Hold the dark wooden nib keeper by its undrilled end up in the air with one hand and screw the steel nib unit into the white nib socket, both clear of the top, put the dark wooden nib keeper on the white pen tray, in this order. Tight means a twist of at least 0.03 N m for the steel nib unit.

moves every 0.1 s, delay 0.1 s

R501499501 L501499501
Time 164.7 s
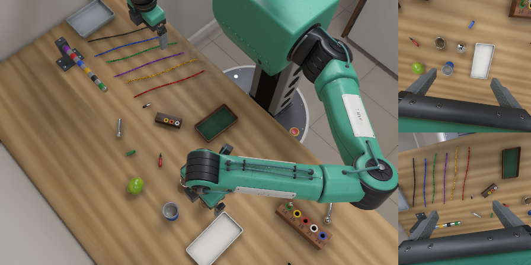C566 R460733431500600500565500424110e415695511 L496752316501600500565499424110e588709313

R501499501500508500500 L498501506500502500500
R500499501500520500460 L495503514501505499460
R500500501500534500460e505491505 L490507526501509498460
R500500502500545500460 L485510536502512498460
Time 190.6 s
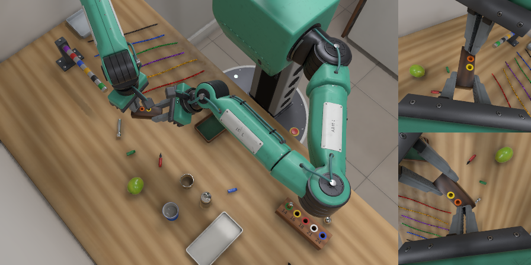C566 R447757384501600501435501424006e418699472 L461762381424565506508500600031e568725311

R500499501500544501500e506488499
R501499501500552501500
R501499501500555501500
R501499501500556501500e508485499
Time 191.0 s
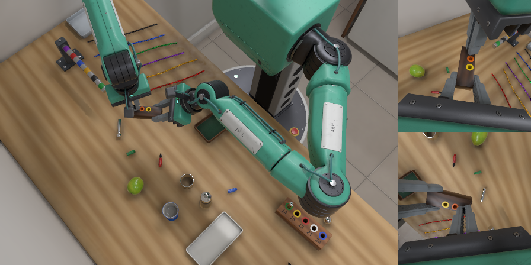C566 R447757383501600500401501486005e421694472 L461762380424565506508500600031e568725311

R500499502501555501500
R501500502501555500500
R501500501500555501500e511484498
R501499501500556501500
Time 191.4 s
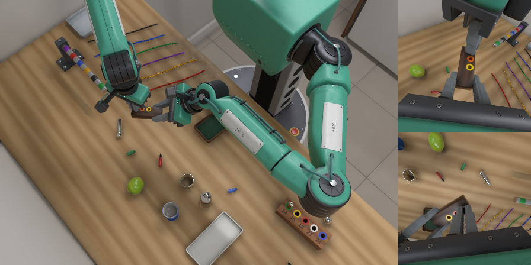C566 R447757383501600501422500562005e425687472 L461762380424565506508500600031e568725311

R501499501500556501500
R501499502501556501500e514482496
R501499502501556501500
R501499501501555501500
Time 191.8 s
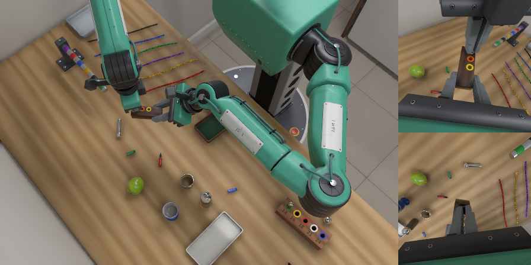C566 R447757383501600501483500599005e429681472 L461762381424565506508500600031e568725311

R501500501501555500500e518483495 L500499501500500500500
R501499501500555500500
R501499501500549501500
R501499502501540501513
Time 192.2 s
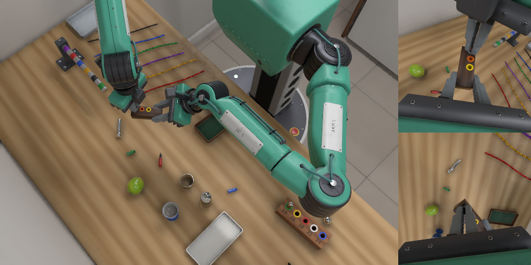C566 R447757383501600500565499576005e438671471 L461762380424565506508500600031e568725311

R501499501501524500500
R500499501
hold
R500499502500497500500
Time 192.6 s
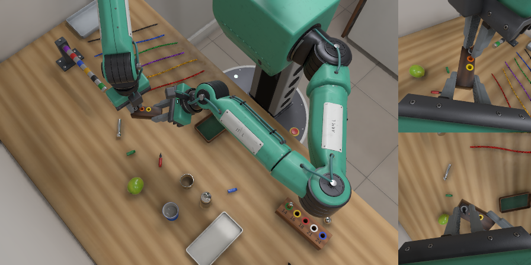C566 R447757383501600501580499560018e441669470 L461762380424565506508500600031e568725311

R501499501500482500500
R501499501499464500500
R500500501499452499500
R500500502500447499500
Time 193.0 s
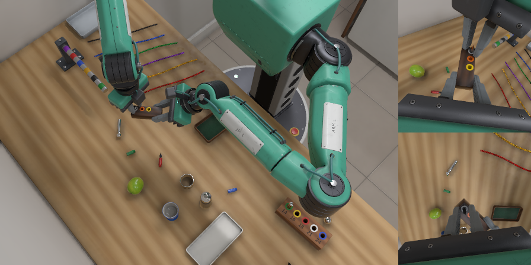C566 R447757383501600501545499589018e436673471 L461762380424565506508500600031e568725311

R500500501500445500500
R501499501499444500500e484519500
R500499501499444499500 L501499501
R500499501500444499500
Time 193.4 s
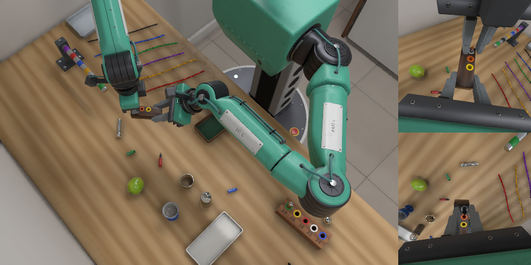C566 R447757383501600501466500594018e428681472 L461762380424565506508500600031e568725311

R500500501500445499500
R501499501499444499500e489518499
R501499501499444499500
R501499502499445500500
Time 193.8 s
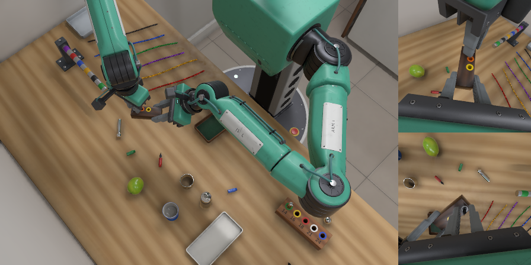C566 R447757383501600501408501539018e423689472 L461762380424565506508500600031e568725311

R500500501499445500500
R500500501500445499500e493516497
R500499501500444499500
R501499501500445500500
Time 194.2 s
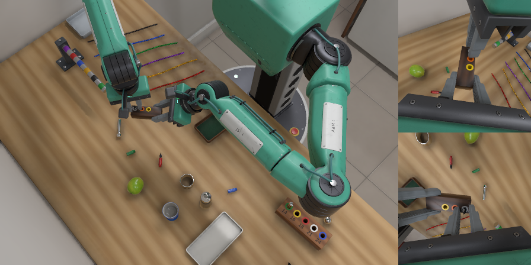C566 R447757383501600501409501459018e420696472 L461762380424565506508500600031e568725311

R501499501500453500500
R501499501500464499500
R500499501500480499500
R500500501499493500500
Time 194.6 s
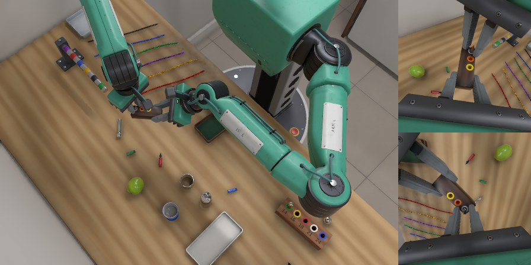C566 R447757383501600501442502418018e418701471 L461762380424565506508500600031e568725311

hold
hold
R501499501500500500482
hold
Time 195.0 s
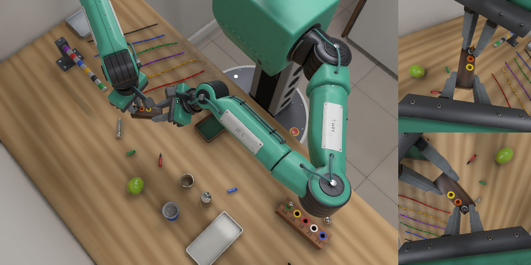C566 R447757383501600500443501418006e418701472 L461762380424565506508500600031e568725311

hold
hold
R501499501500503500500e502497498
R501499501500516500500e503494499
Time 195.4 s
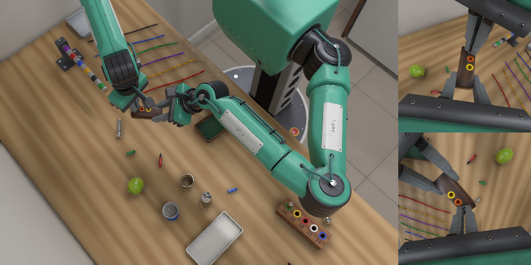C566 R447757383501600500442501419005e418700472 L461762380424565506508500600031e568725311

R501499501501532500500
R501499501501545500500
R500499501500552501500e506487500
R500499501500554501500
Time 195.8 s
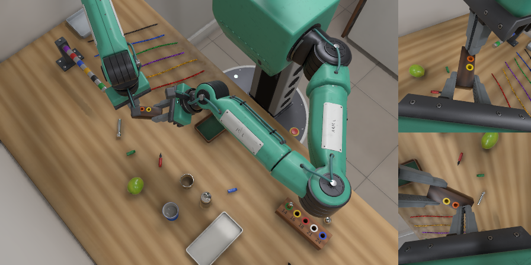C566 R447757383501600501410501457005e419697472 L461762380424565506508500600031e568725311

R501499502500555501500
R501499501500556501500e509484499
R501499501500556500500
R501499501500556500500
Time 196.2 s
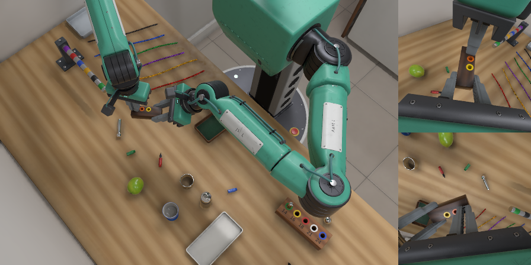C566 R447757383501600500411501545005e423689473 L461762380424565506508500600031e568725311

R500499501501556501500e512483497
R500499501501555501500
R501498501500555501500
R501499502500556501500e515482497
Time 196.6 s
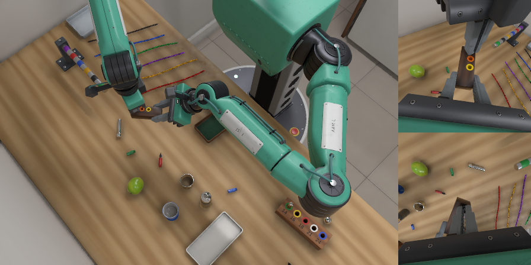C566 R447757383501600501472499596005e429681472 L461762380424565506508500600031e568725311

R501499502500556500500
R501499501500556500500
R500499501501554501500
R500499501501549501500
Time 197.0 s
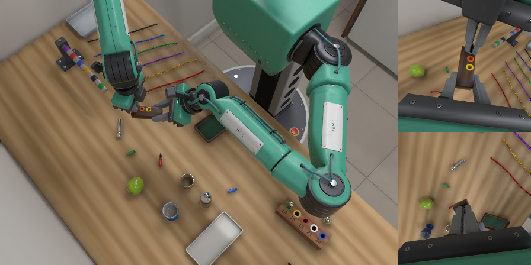C566 R447757383501600500543499590005e434675472 L461762381424565506508500600031e568725311

R501499501500540501513
R501499502500524500500
hold
R499499501500501500500
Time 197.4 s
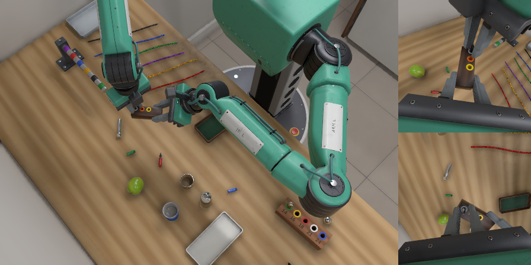C566 R447757383501600501580499560018e439670470 L461762380424565506508500600031e568725311

R500499501500497500500e501500497
R501499501500481500500
R501499501500464500500
R500500502499452500500
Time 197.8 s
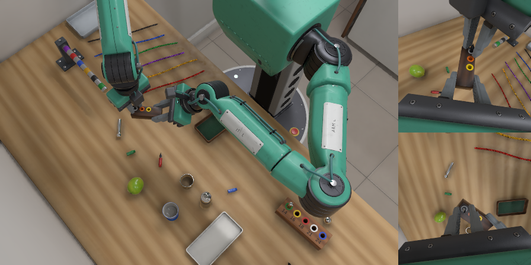C566 R447757383501600501561499579018e437672471 L461762380424565506508500600031e568725311

R500500501499447499500
R500499501500445499500
R500499501500445499500
R500499501499445499500
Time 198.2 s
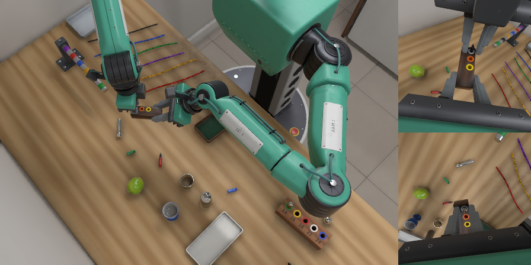C566 R447757383501600501486499599018e429680472 L461762380424565506508500600031e568725311

R501499502499444500500e487518500
R501499502499444500500
R501499501499444499500
R500500501500444499500e490519498
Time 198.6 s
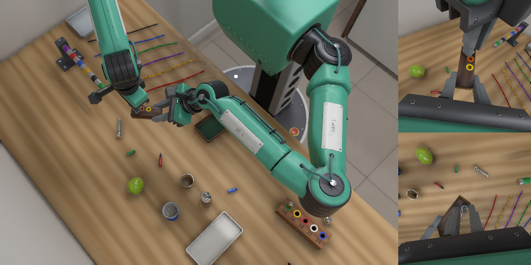C566 R447756384501600501418500557018e424688473 L461762380424565506508500600031e568725311

R500500501500445500500
R501499500499444500500
R501499501499444499500
R500500501500445499500e493515497
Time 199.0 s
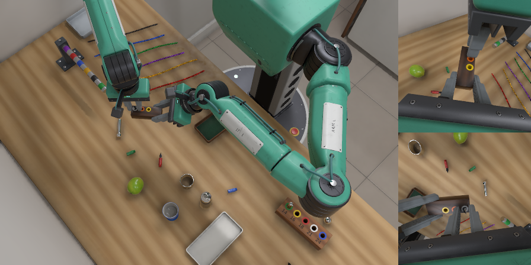C566 R447757383501600500402501478018e420695472 L461762380424565506508500600031e568725311

R500500501500446499500
R501499501500454500500
R501499501500464500500
R501499501500479500500
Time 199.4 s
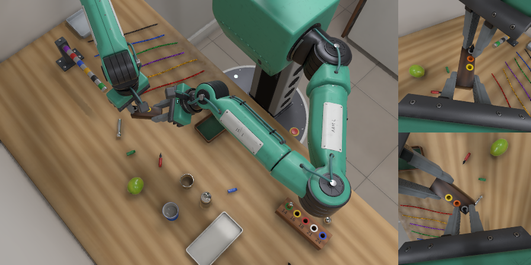C566 R447757383501600501438501422018e418700472 L461762380424565506508500600031e568725311

hold
hold
hold
R500499501500500500482
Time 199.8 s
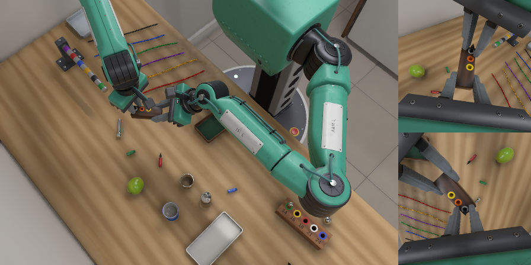C566 R447757383501600501443501418018e418701471 L461762380424565506508500600031e568725311

hold
hold
hold
R501499501499509500500
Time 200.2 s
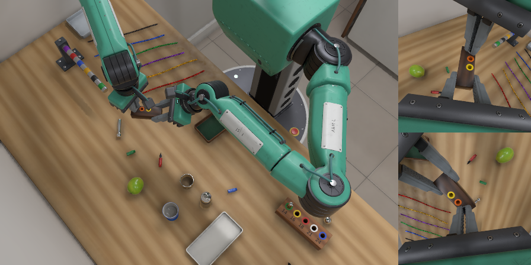C566 R447757383501600501443501418005e418701471 L461762380424565506508500600031e568725311

R501499501500524500500e503494500
R501499501500539500500
R501499501500549501500
R501499502500554501500e507485500
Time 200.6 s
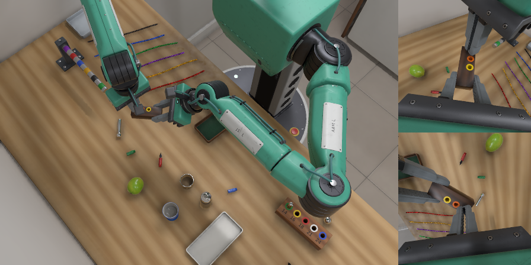C566 R447757383501600501410501457005e419697472 L461762380424565506508500600031e568725311

R501499502500555501500
R501499501500556501500
R501499501500556501500
R500499501500555501500e510484498
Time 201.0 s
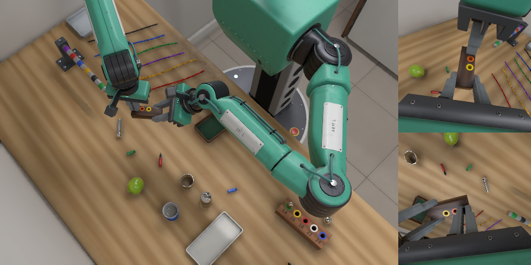C566 R447757383501600501404501527005e422692472 L461762380424565506508500600031e568725311

R501499501501555501500
R501499501501556501500
R501499501500556501500e513483498
R501499502500556501500
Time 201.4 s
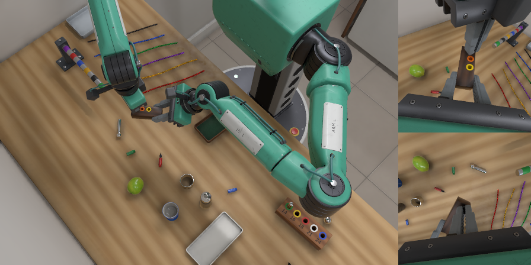C566 R447757383501600501463500593005e428683472 L461762380424565506508500600031e568725311

R501499502500555501500
R501499501501555500500e516482495
R501499501501556500500
R501499501501552501500
